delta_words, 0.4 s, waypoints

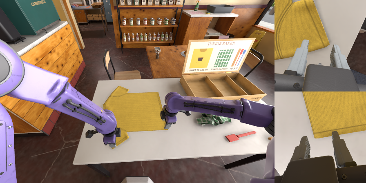R 173 595 313, 0 100 0, -5 0 100, 44. L -126 595 211, 0 100 0, 6 0 -100, 44. Base. Head 0 46. Camera 654, 0 72 70, 100 0 0

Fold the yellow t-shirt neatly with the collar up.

R right 2 down 43 tipaway 0 L left 5 down 44 near 1 tipaway 0 B500500500
